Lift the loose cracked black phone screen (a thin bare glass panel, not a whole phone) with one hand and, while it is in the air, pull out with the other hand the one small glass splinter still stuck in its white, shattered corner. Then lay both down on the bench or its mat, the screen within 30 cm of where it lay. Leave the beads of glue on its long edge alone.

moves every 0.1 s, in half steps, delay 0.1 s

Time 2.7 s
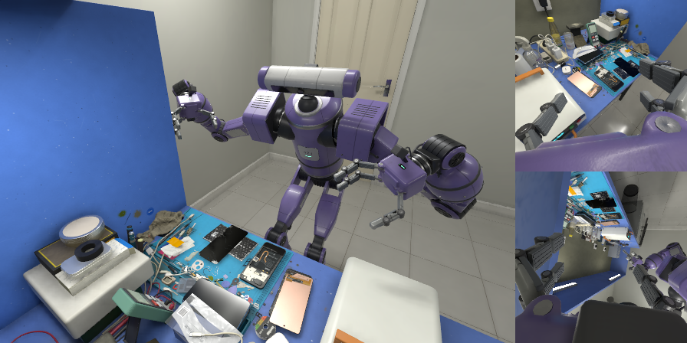C527 R445568468539547421590497543128e453601564 L560585370415549483466472590128e665613412

hold
R500498500 L500496500
R500490500e498494497 L500490500e503488501
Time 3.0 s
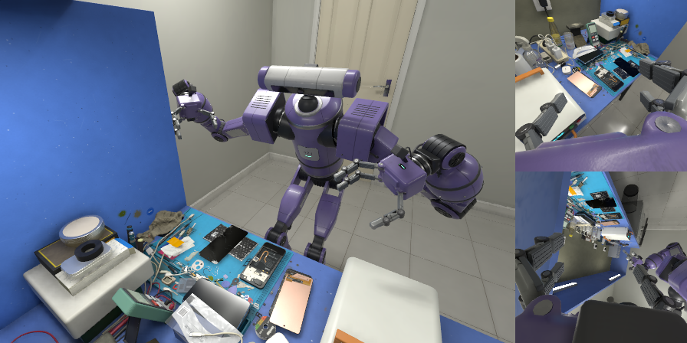C527 R445568468539547421590497543128e453601564 L560585370415549483466472590128e665613413

R501480502e497486495 L500480500e504476502
R501470502e497478495 L500470500e504468502
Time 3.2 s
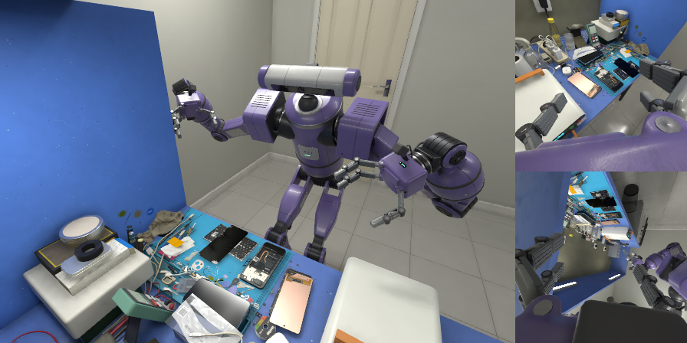C527 R445566468539547421590497543128e452601564 L560583370415549483466472590128e665612412

R500462500e497468495 L501462502e504460502
R500454500e495460496 L500456500e506454501
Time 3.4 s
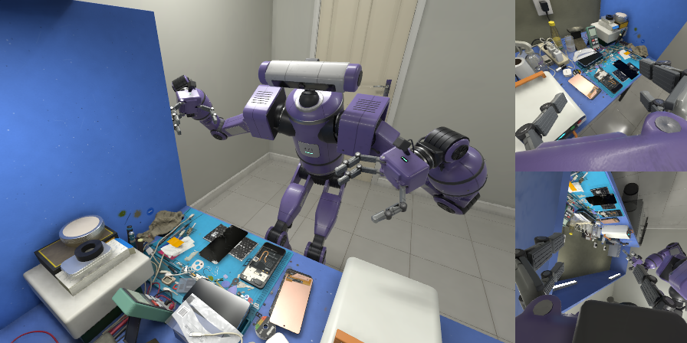C527 R445562468539547421590497543128e452598563 L560579370415549483466472590128e666608412

R500448500498500501500e493456497 L500448500e505448497
R500444500e491454496 L500444500498500501500e505446492
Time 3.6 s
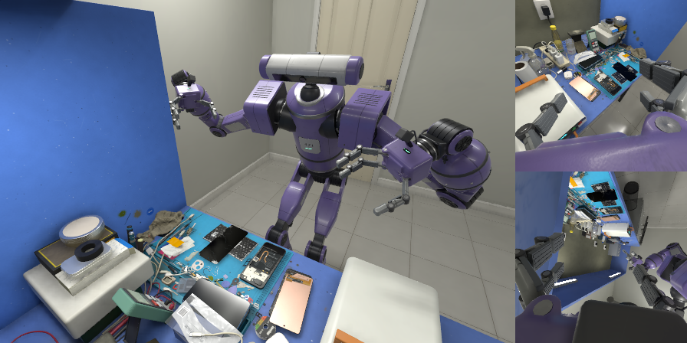C527 R445557468539547421590497543128e451594563 L560574370415549483466472590128e666603412

R500454500e493460497 L500454500e502456496
R500464500e498468497 L500464500e500464500
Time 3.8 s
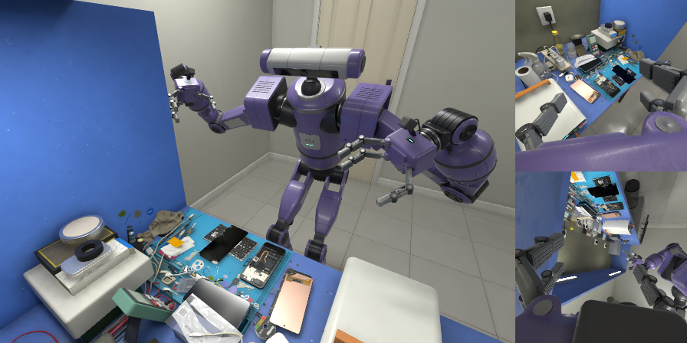C527 R445551468539547421590498543128e450588562 L560568371414549482466473590128e667597411

R500464500e498466497 L500462500e500462500
R500458500e496462498 L500458500e502458499
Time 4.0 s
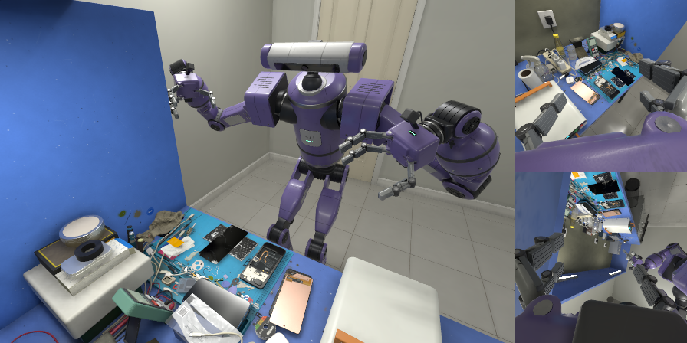C527 R445547468539547421590498543128e450585562 L560564371414549483466472590128e667593411

R500460500e496462498 L500460500e502458499
R500464500e499466498 L500462500e500462500
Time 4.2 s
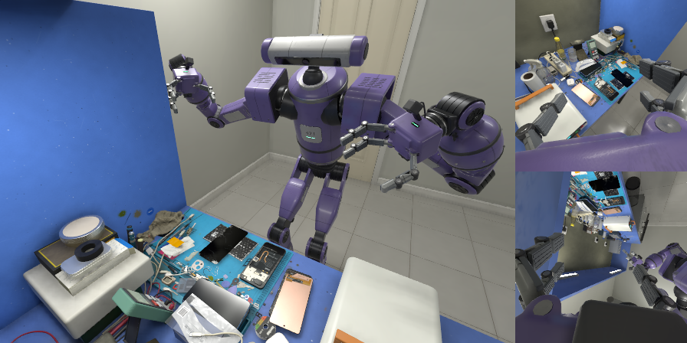C527 R445542468539547421590498543128e449580562 L560559371414549482466473590128e667588411

R500464500e499466498 L500462500e501462502
R500458500e498462497 L500458500e503458501
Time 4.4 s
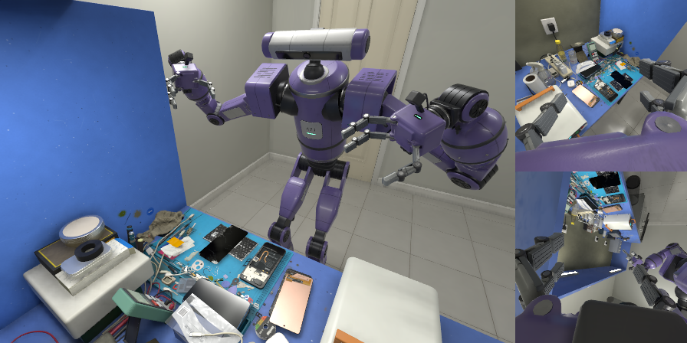C527 R445538468539547421590498543128e449576561 L560555371414548482466472590128e667584411

R500458500e499462498 L500460500e501458502
R500458500e500460500 L500460500e502458503
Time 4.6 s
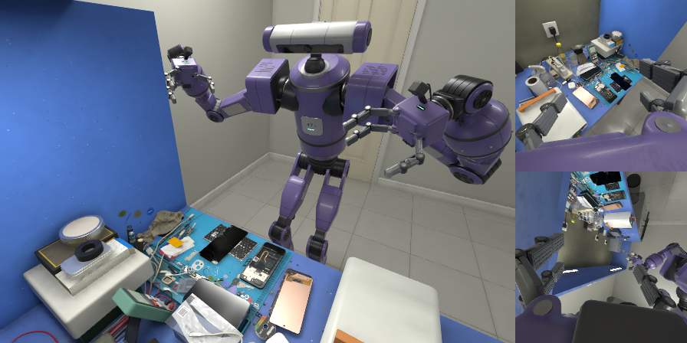C527 R445533468539547421590498543128e449572561 L560550371414548482466473590128e667579411

R501458502e500460500 L500458500e502456503
R501454502e499458498 L501452502e503452501
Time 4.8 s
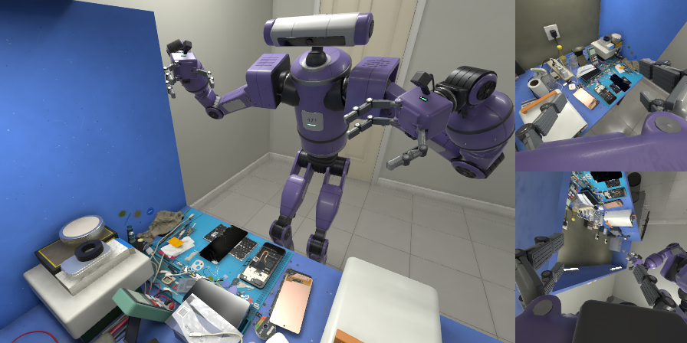C527 R445529468539547421590498543128e449568561 L560546371414548482466473590128e667574411

R500456500e500458500 L501454502e502454503
R500456500498500501500e501458502 L500456500e503454505
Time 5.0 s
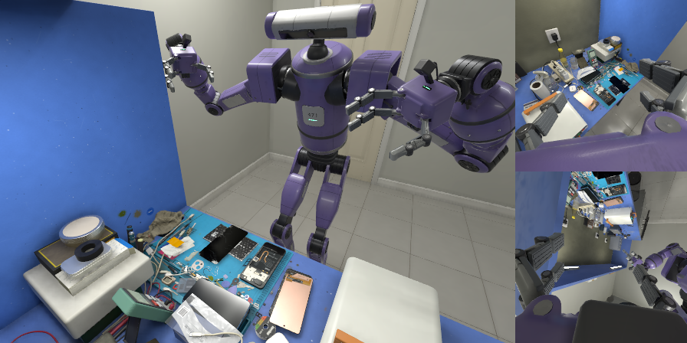C527 R445523469539547421590498543128e449563561 L560540371414548482466473590128e667569411

R500458500e503458501 L500458500e503454505
R500458500e501458502 L502458499e504452507
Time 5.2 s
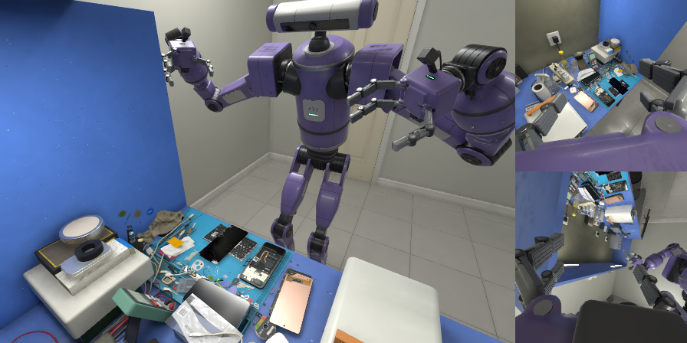C527 R445519469539546420590498543128e449558561 L560535371414548482466472590128e668564412

R500458500e501456502 L500460500e505452508
R500462500e502456503 L500462500e505452508
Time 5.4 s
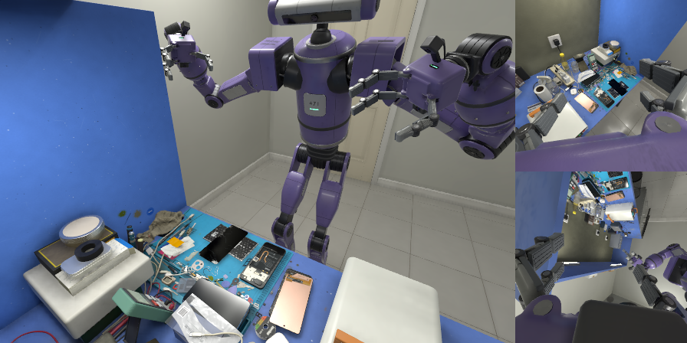C527 R445514469539546420590498543128e449554561 L560531371414548482466472590128e668558412

R500468500e505460504 L500468500e505456511
R499478498502500499500e508468505 L500478500e505462516
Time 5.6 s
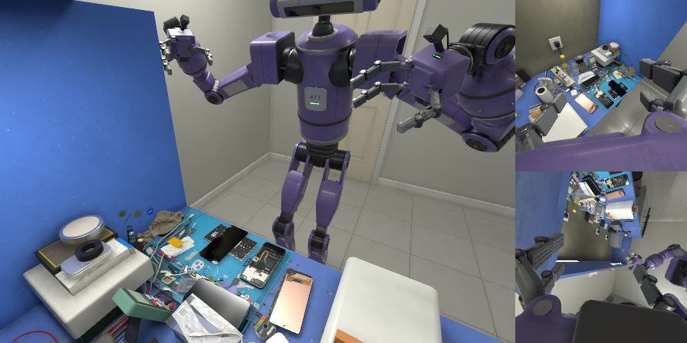C527 R445510468539546420590498543128e449549561 L560527371414548483466472590128e668553413

R499488498e507478503 L499490498e505472511
R499500498503502501500e503492501 L499500498502500499500e503486505
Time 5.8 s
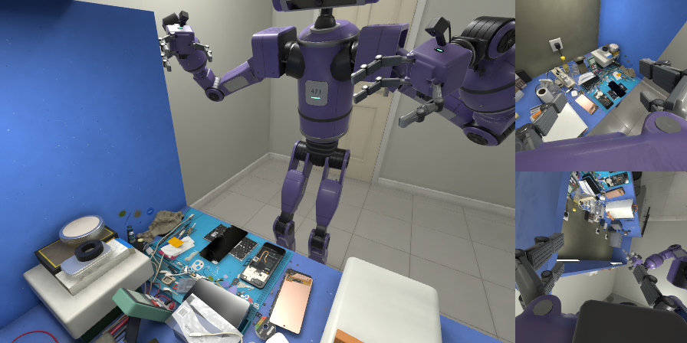C527 R445508468539547421590498543128e450545562 L560524371414548482466473590128e669549415

L502504499
R500498500500500500500
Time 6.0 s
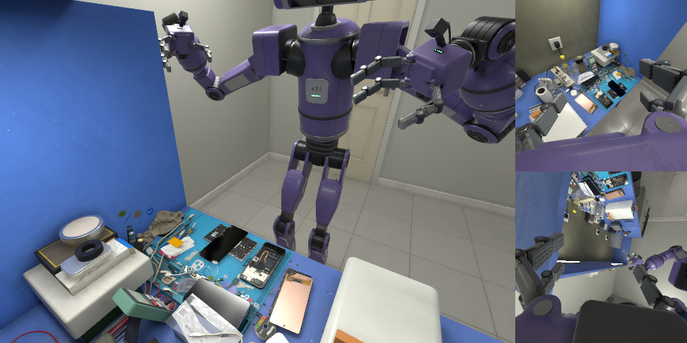C527 R445508468539548421590497543128e450544562 L560525370415549483466472590128e669547416

L500496500
hold
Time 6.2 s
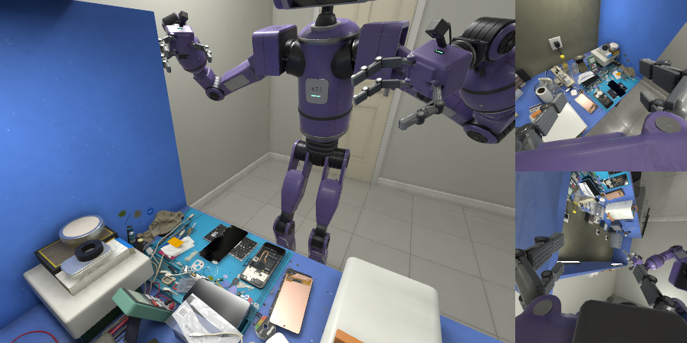C527 R445508468539548421590497543128e450544562 L560526370415549483466472590128e669547416

R500498500500500500461 L498498501500500500460
R506508494499496503500 L494504499499500498460
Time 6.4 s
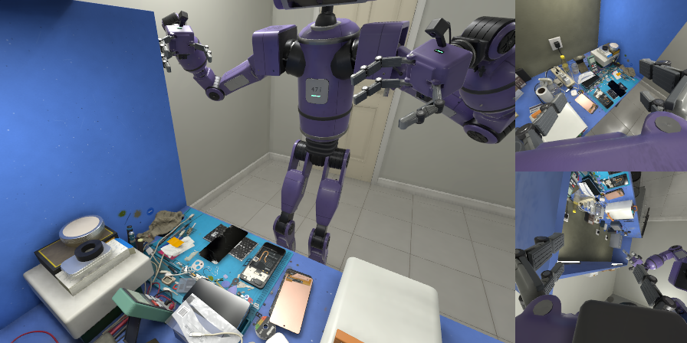C527 R445508468539548421590497543128e450544562 L560525370415549483466472590128e669547416

R515522486498492504500 L490512495498500497460
R524542475499486506500 L480524491500498496500
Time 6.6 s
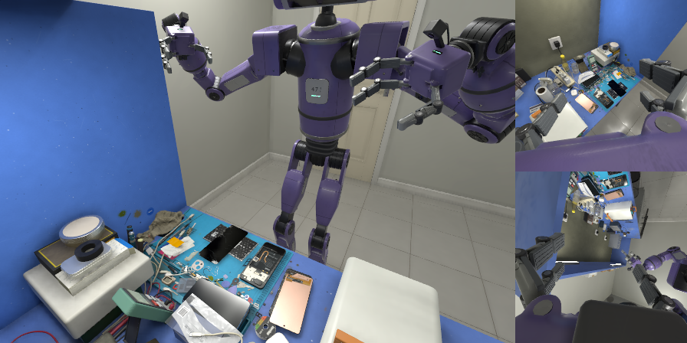C527 R446510467540548422589498545122e450545561 L559526370415550483466473590126e669547415

R534560464498480508500 L473536487498498494460
R543572459499476513500 L464548485496500490460
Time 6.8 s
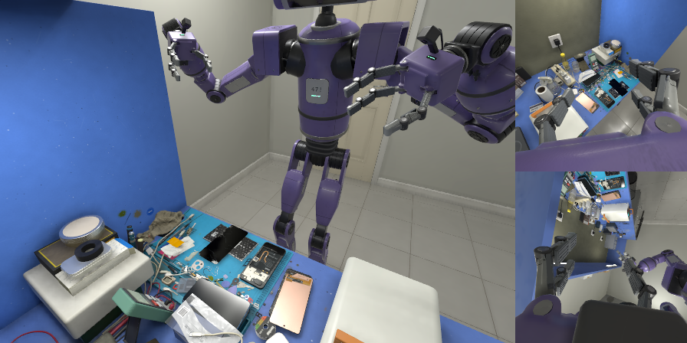C527 R449516464544549424586501550090e451547560 L557530369416552482464473590095e669547414

R548576456501472516500 L457554485497502488476
R550574456500468519500 L454556484496502486500
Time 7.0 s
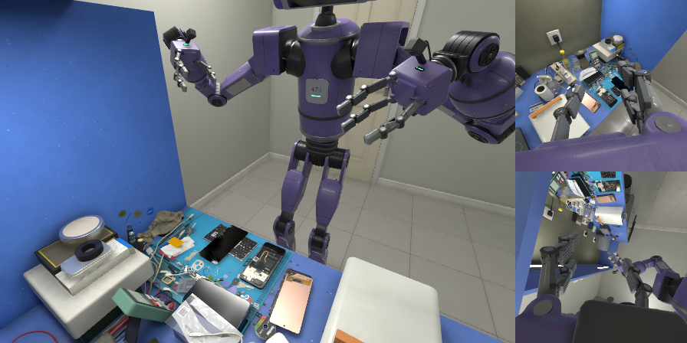C527 R454524459548551429581505559089e452551558 L552536367418555482464476590062e667546412

R551574458498466520500 L453556485495504484500
R553574457500466522500 L449556487494506483500
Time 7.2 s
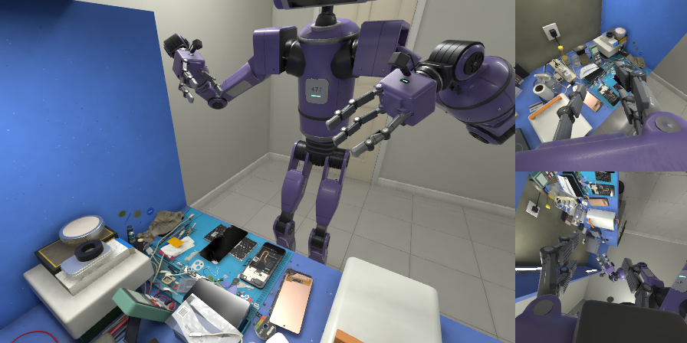C527 R460532454553554435572511568089e452553554 L547542365421559482464479591061e665545408

R552574455502464525500 L450556489494506483500
R549576455501462528500 L451556491493508481500
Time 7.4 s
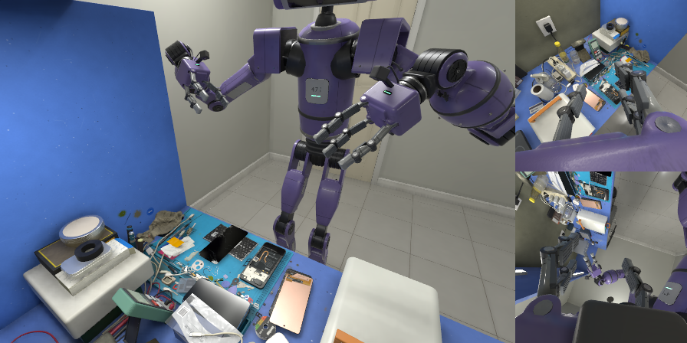C527 R466541449557559443561517577089e451556550 L542549364425564482465484592061e661544403

R546578457500460531500 L450556492493510478500
R543578456500458533500 L448556493493512478500
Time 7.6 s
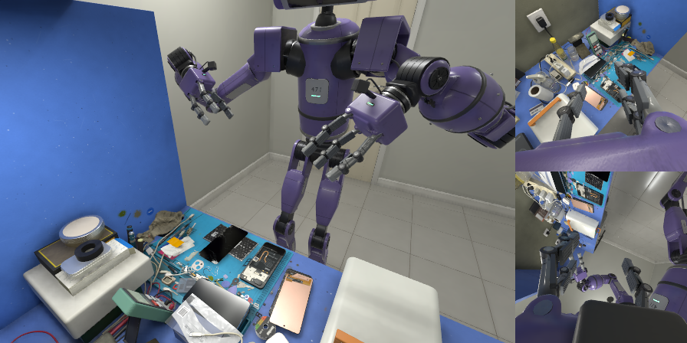C527 R472550444558565452546522586089e449556545 L536555363430569483467489594061e656544398

R538580455498456534500 L449556494492514479500
R532582454498456534500e485508424 L453558497489516479500
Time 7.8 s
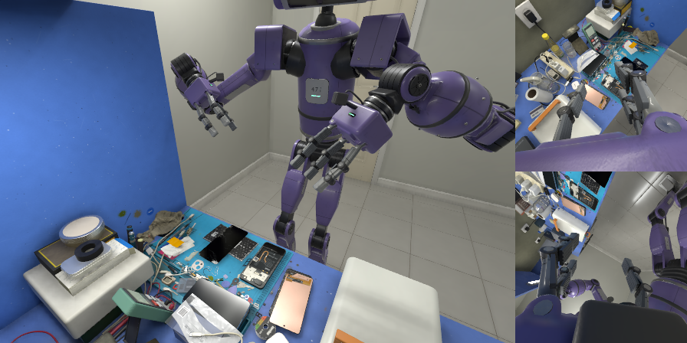C527 R477559439557572461528527592089e446556538 L530561362435574485471494595061e649544393

R527582452500458533500e488510422 L453558497489516479500
R521582451498458534500e492506420 L456560497489516479500
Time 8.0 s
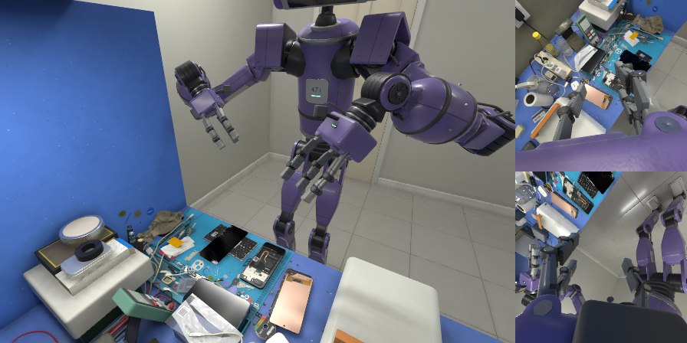C527 R480568434553579470508530595089e445557530 L525568362441579485476500597061e642545390

R516584450498456534500e496506422 L456560497488516477500
R511586450498456534500e500506422 L457562499486516478500
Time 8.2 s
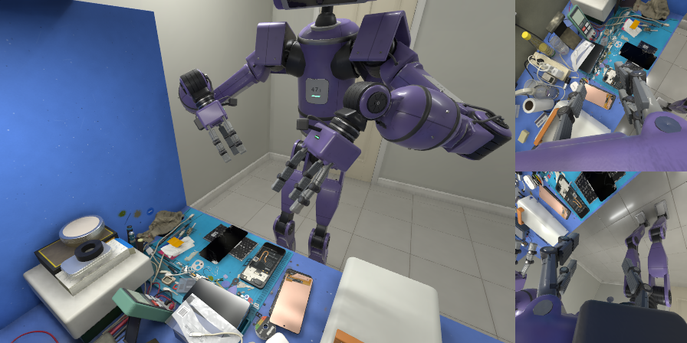C527 R483577429547585478488530595089e444558521 L520575361447583485483506598061e634546386

R506588449500458533500e506506423 L457562499486516478500
R503588448500458533500e509506425 L460562500487516480500
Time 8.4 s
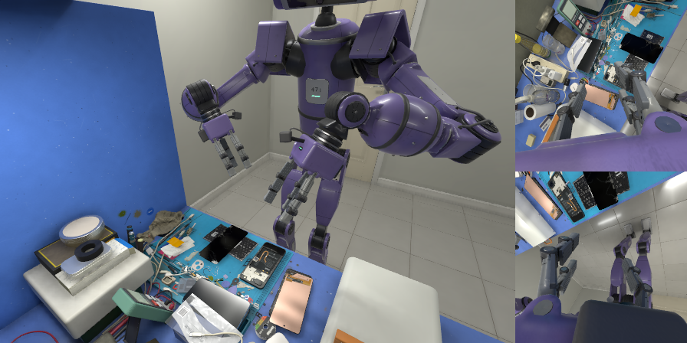C527 R484587423539591486468528591089e444559512 L515582361453587484490513599061e627548384

R498588449500458533500e512506429 L461562499485518481500
R498590452500460533500e515506431 L462566500483518480500
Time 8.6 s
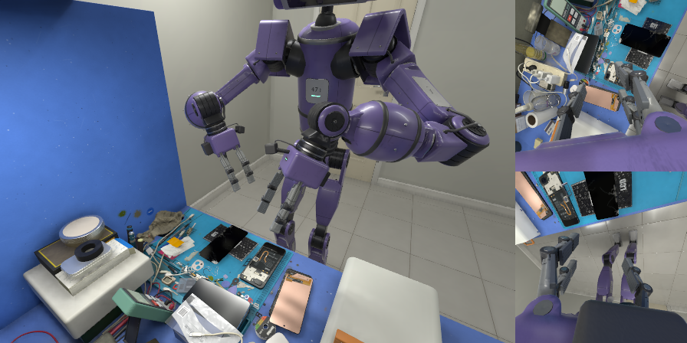C527 R484597418530595492451523584089e445560504 L511589361459590483498518598061e620549383

R495588451501460532500e519504433 L462562500483516480500
R493582452500462531500e521502437 L467554500484514482500
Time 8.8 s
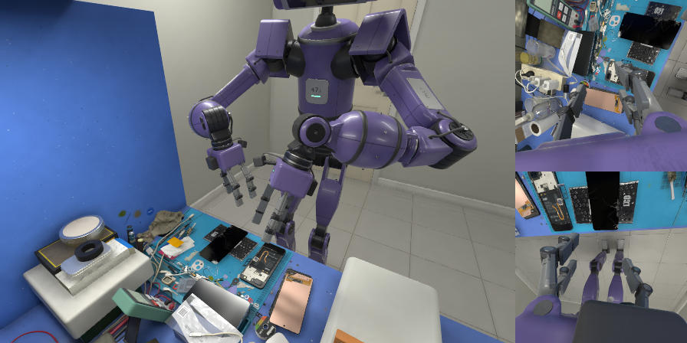C527 R485607412519598496436515575089e447560496 L506597361465591479506524597061e613550382

R494576457501466528500e523504443 L476548499486514485500
R496556467501474521500 L483534499492510491500
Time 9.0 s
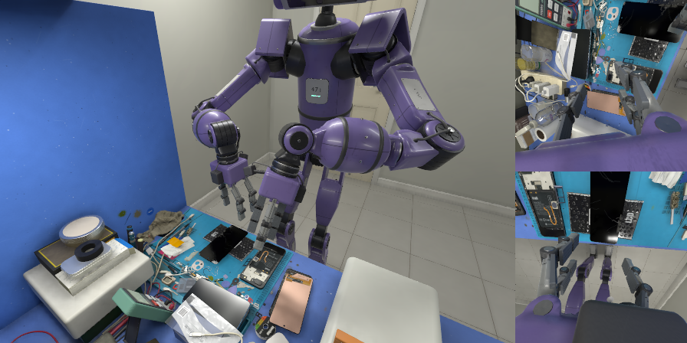C527 R484616407509600499424507565089e450561489 L503603360471592476513529595061e606551382

R495534477500484514500 L488518500494506494500
R495516489498492508500 L494508502
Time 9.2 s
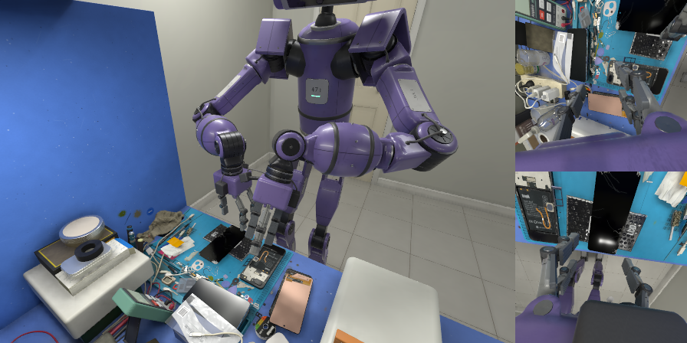C527 R484621404502600500418501558089e452561483 L501606360473593474517531593061e603552382

hold
R500500500
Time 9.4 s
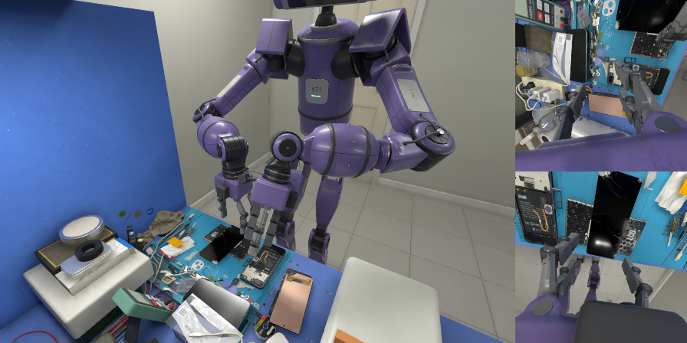C527 R483623403499600500417499556089e453561482 L501607360473593473518532593061e601552383

hold
R500502500499500498495
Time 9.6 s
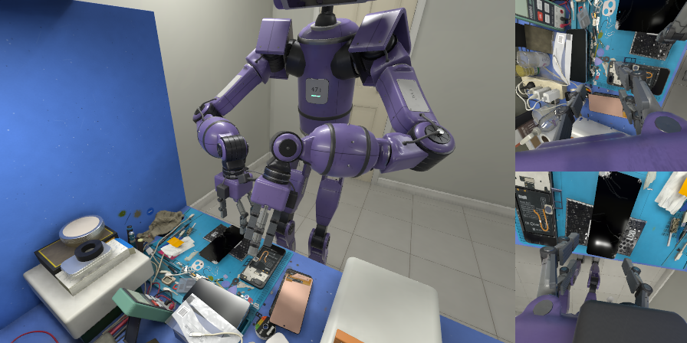C527 R483623403499600500417500556089e453561482 L501607360473593473518532593061e601552383

R498510501
R498520504500502500500
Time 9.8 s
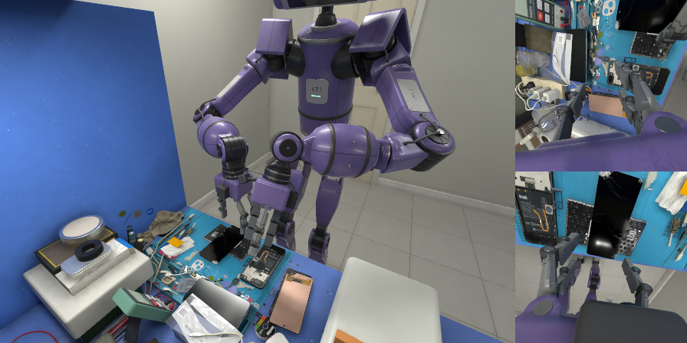C527 R483623403500600499417500556089e453561482 L501607360473593473518532593061e602552383

R498534504
R498544504502502499500
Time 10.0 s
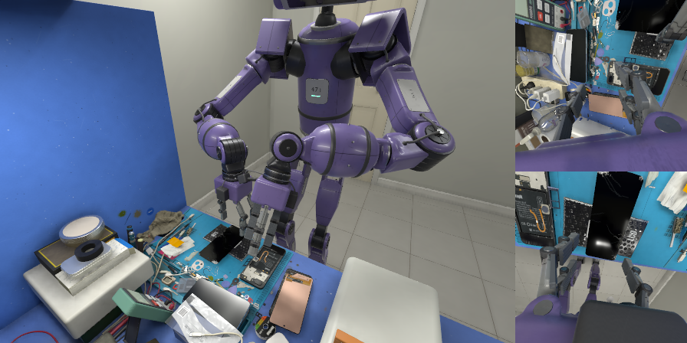C527 R483626404500600500417500556088e453562482 L501606360473593473518532593061e602552383

R498542504
R498534501
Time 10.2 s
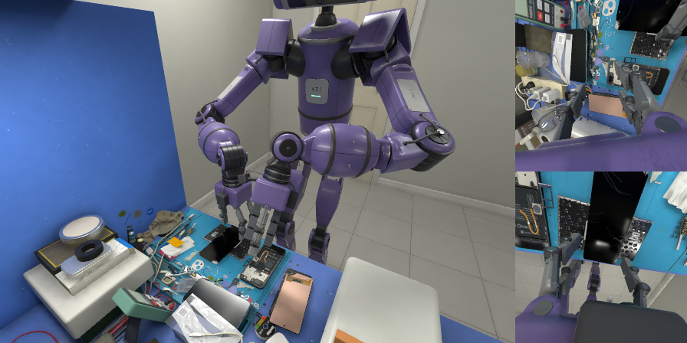C527 R483631404500600501418500557084e454563483 L501607360473593473518532593061e602552383

R500526500e509514506
R500518500e509512506
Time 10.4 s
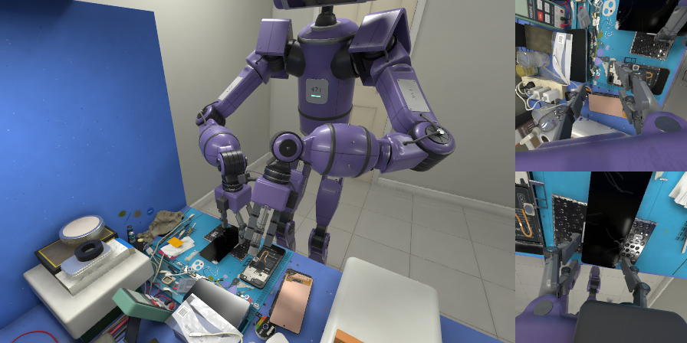C527 R483635404500600501418500557084e455564483 L501606360473593473518532593061e602552383

R500508500
hold
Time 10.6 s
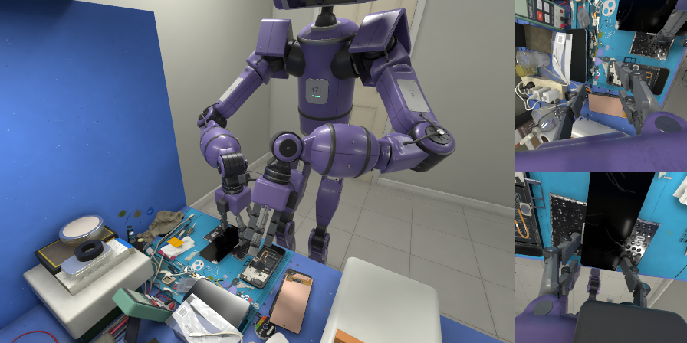C527 R483636404500600500418500557084e456565483 L501606360473593473518532593061e602552383

hold
hold
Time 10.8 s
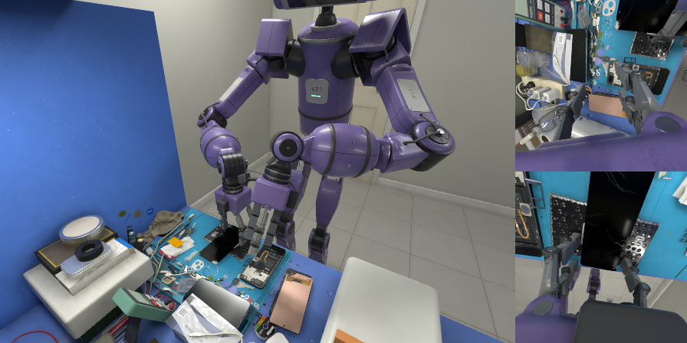C527 R483636404500600500418500557084e456565483 L501606360473593473518532593061e602552383

R498504501500500500490
R498502501500500500490
R501502502500500500490
hold
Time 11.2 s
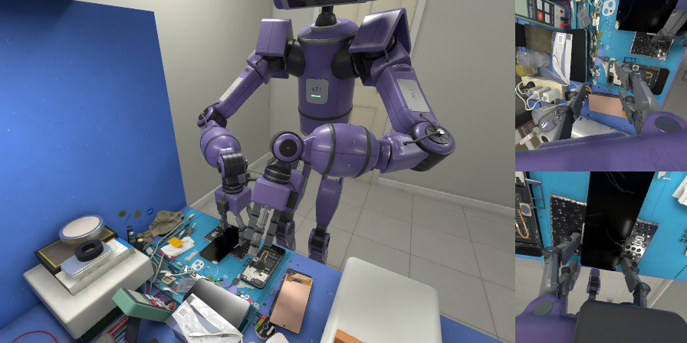C527 R483636404500600500418500557084e456565484 L501607360473593473518532593061e602552383

hold
R498506501502500499490
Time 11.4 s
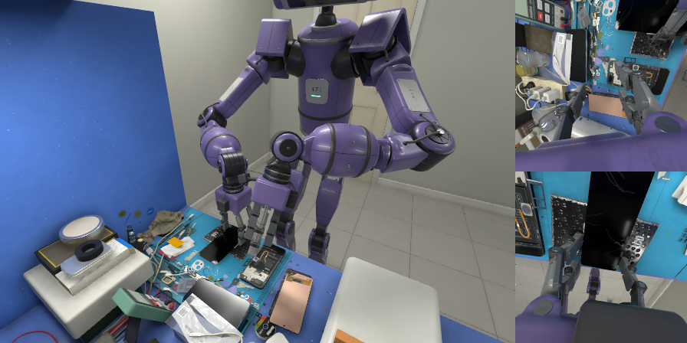C527 R483636404500600500418500557075e456565484 L501606360473593473518532593061e602552383

R498506501502500499490
R501506502500500500490
